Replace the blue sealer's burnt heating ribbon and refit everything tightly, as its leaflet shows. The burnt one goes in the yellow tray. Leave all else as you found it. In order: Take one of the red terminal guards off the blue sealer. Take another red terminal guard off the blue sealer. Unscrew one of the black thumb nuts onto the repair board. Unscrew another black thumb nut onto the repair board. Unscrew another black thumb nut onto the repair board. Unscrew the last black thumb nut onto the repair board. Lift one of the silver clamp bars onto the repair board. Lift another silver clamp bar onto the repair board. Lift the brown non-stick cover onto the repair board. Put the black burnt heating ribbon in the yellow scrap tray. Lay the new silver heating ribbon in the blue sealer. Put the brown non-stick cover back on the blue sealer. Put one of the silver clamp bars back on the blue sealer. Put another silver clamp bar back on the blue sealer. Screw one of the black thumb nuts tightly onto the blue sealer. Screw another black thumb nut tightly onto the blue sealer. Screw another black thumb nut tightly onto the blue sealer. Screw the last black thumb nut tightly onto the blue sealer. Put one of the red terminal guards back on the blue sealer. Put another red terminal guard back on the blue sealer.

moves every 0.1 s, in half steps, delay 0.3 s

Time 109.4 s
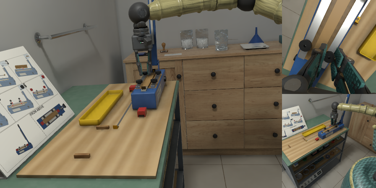C516 R498564559500600500402500478021e615503586

R500498500500398500500
R500498500500412500500
R499498497500452500500
hold
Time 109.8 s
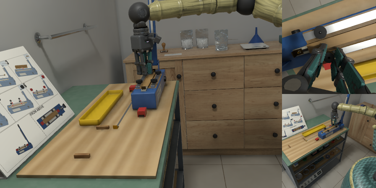C516 R498564559500600500438501422021e615506588

hold
R501498498500498500510
R501498498500502500500
R500498500500540500500
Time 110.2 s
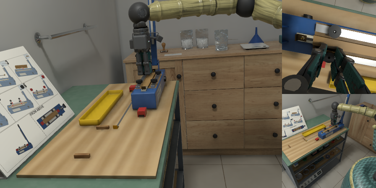C516 R498564559500600501474501403021e615507588

R498500499500580500500
R499500497500596500500
R501498498500602500500
R502498501500602500500
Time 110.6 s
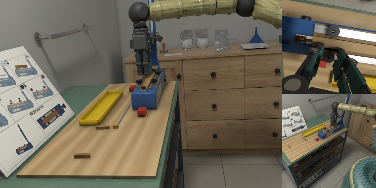C516 R498564559500600501455501411031e615506588

R500500500500602500500e502488496
R500500500500602500500
R501498498500602500500
R501498498500602500500
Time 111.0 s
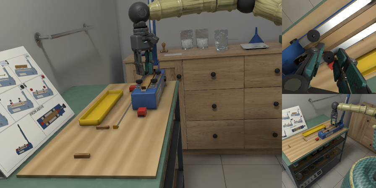C516 R498564559500600500409500459031e615503586

R498498499500602500500
R498500499500600500500
R501500498500600500500
R501498498500602500500
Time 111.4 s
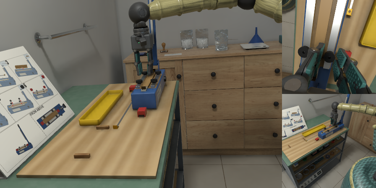C516 R498564559500600500406500535031e616499585

R500498500500602500500
R500498500500602500500
R501498498500602500500
R501498498500604500500
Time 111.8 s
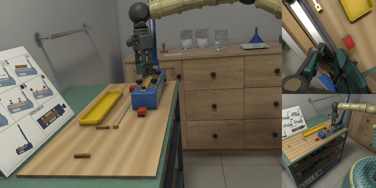C516 R498564559500600500457500590031e616494583

R500498500500604500500
R500500500501604498500
R500500500500606500500
R501498498500606500500
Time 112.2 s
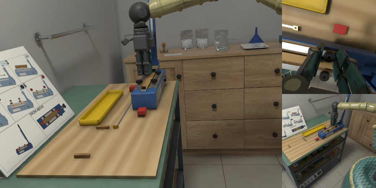C516 R498564559499600500534500594031e616487579

R501498498500606500500
R498498499501606498500e495472475
R500498500501606498500
R500500500500606500500
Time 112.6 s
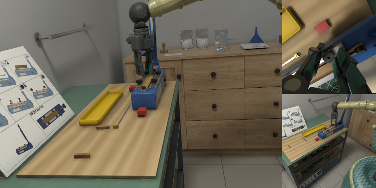C516 R498564559500600500595500531031e615479573

R500498500500604500500
R501498498500582500481
R500498500500544500500
R500500500500494500500
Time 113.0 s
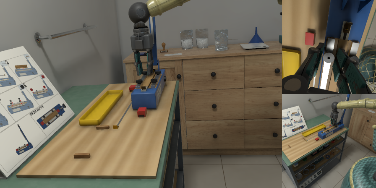C516 R498564559500600500588500452031e613472566

R500500500500442500500
R501500498500408500500
R501500498500396500500
R501500498500394500500
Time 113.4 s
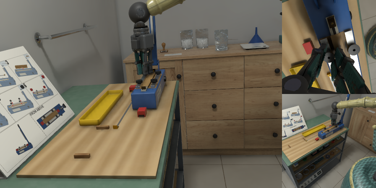C516 R498563559500600500578500437021e614472567

R501500498500394500500
R501500498499392502500
R501500498499392502500
R501500498500394500500
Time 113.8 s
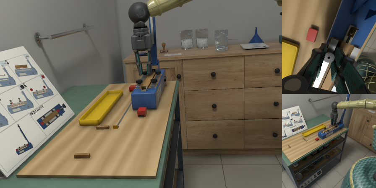C516 R498563559500600501600500500021e614478572

R501500498500394500500
R501500498500392500500
R501500498500394500500
R503500499500398500500
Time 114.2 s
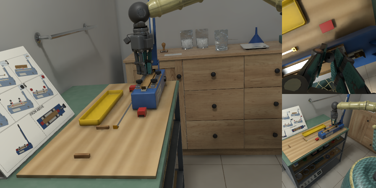C516 R498563559500600501561499579021e615487578

R503500499500398500500
R503500499500398500500
R501500498500398500500
R501500498500400500500
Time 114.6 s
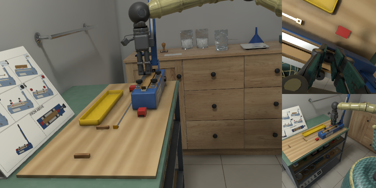C516 R498563559500600501485499599021e616493582

R501500498500400500500
R502500501500398500500
R502500501500398500500
R500500500500398500500
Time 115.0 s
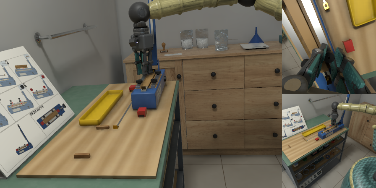C516 R498563559499600501420499560021e616498585

R500500500500398500500
R500500500500398500500
R500500500500398500500
R500500500500398500500
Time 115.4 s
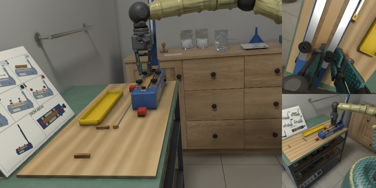C516 R498563559500600500401500486021e615503587

R500500500500400500500
R500500500500402500510
R500500500500432500500
hold
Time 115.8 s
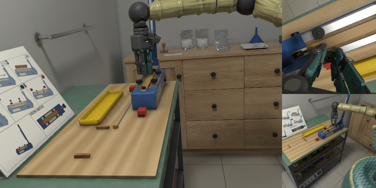C516 R498563559500600500440500420021e615507588

R499498497500528500500
R499498497500574500500
R499498497500596500500
R501500498500602500500
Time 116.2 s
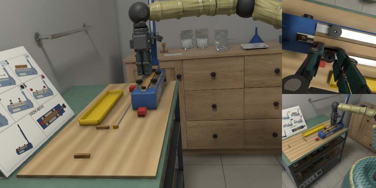C516 R498564559500600500472500404031e615508588

R501498498500600500500
R501500498500600500500
R500500500500602500500e500486496
R500498500500602500500
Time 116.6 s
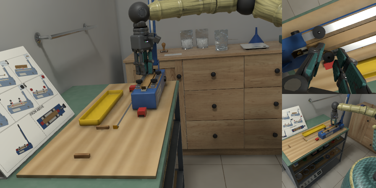C516 R498564559500600500415500447031e615503587

R500500500500602500500
R501498498500602500500
R501498498500602500500
R501498498500600500500
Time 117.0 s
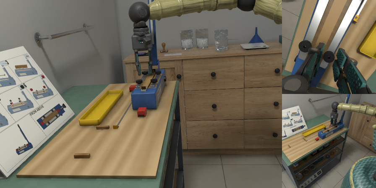C516 R498564559500600500402500521031e616499585

R498498499500600500500
R500498500500602500500
R500500500500602500500
R500498500500602500500
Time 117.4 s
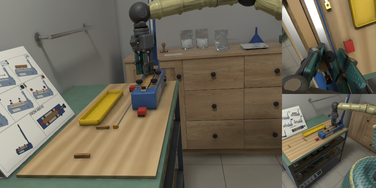C516 R498564559500600501438499578031e616495584

R501500498500602500500
R501498498500604500500
R500498500500606500500
R498498499500606500500
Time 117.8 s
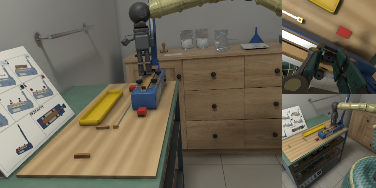C516 R498564559500600501511499599031e616490581

R501500498500606500500
R500498500500606500500e497474480
R501498498500606500500
R500498500500606500500
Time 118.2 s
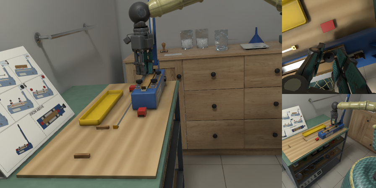C516 R498564559500600501579500561031e615483576

R500498500500606500500
R499498497500604500500
R501500498500590500482
R500498500500552500500
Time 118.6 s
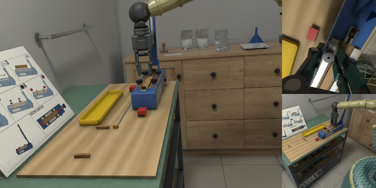C516 R498564559500600501599500484031e615476571

R500500500500518500500
R500500500
R500500500501500498500
hold
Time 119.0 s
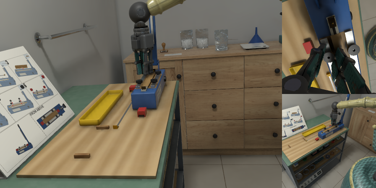C516 R498563559499600500570501429021e613470565

R500500500500500500500
hold
hold
R500500500500454500500
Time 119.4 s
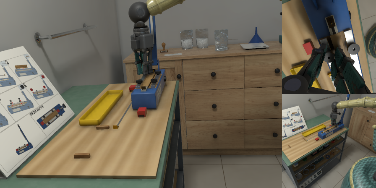C516 R498563559500600501570501428021e613470565

R500500500500408500500
R500498500500394500500
R501498498500394500500
R501498498500394500500
R501498498500394500500
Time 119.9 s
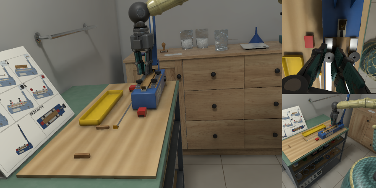C516 R498563559500600501597500475021e614475570

R501498498500394500500
R501498498500392500500
R501498498500394500500
R501498498498394499500
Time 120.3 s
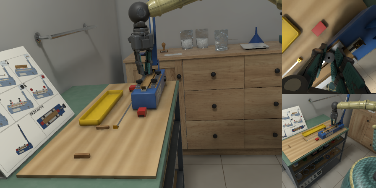C516 R498563559500600501585499553021e615483576

R501498498498394499500
R501496498500396500500
R501496498500398500500
R501496498500398500500
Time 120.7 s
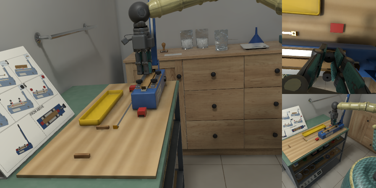C516 R498563559500600501519499598021e616490581

R501496498500400500500
R501496498500400500500
R501496498500400500500
R501496498500398500500
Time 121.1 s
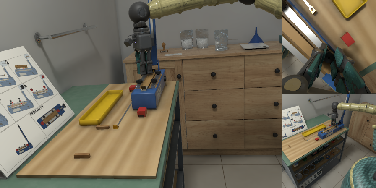C516 R498563559500600501445499583021e616495584

R501496498500398500500
R500498500500398500500
R500500500500398500500
R501500498500398500500
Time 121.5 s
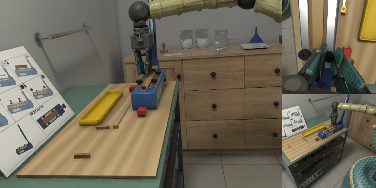C516 R498563559500600500402500521021e616500586

R501498498502398501500
R500498500502400501500
R500500500501426498500
R498500499501468498500
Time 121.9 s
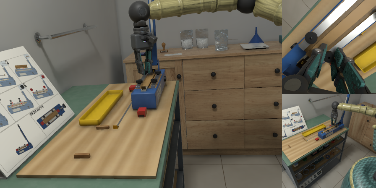C516 R498563559499600501416500445021e616504587

R499500497500494500500
hold
hold
R500490500500504500500
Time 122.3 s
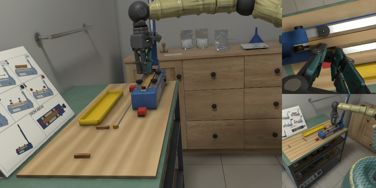C516 R498563559500600501439501421021e615506588

R498476499500508500500
R473470495500524500500
R435478490500546500500
R403490486501558498500
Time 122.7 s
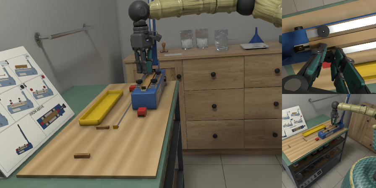C516 R498561559500600500437500422021e615506588

R385496486502564501500
R381498485502568501500
R380504487504568502500
R383516485503562504500
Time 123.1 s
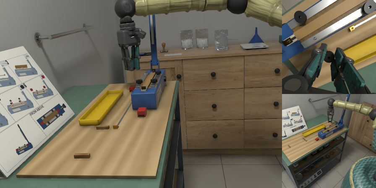C516 R479557557501600500411501455021e598503575

R395526484503556504500
R420544488503544504500
R449566493504530502500
R474576497502516501500
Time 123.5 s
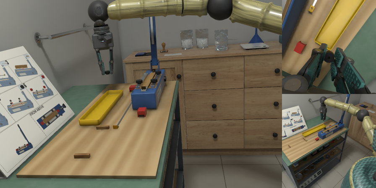C516 R454560554501600499400501501021e574508553

R488578501
R497566501
R502544501
R503524499
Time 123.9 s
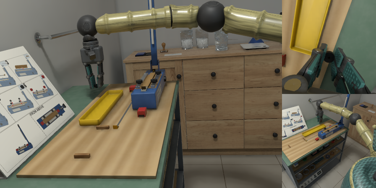C516 R447576553501600500401500515021e567518547

R501508498
hold
hold
R500500500500500500511
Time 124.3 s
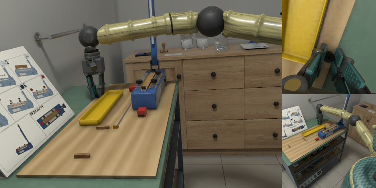C516 R447582553500600501401500515021e567521549

hold
R500498500
hold
hold
hold
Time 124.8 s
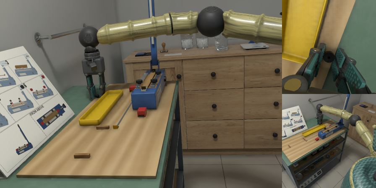C516 R447582553500600501401500515032e567521549

R501480498
R501456498500502500500
R507430499500512500500
R518424501500528500500
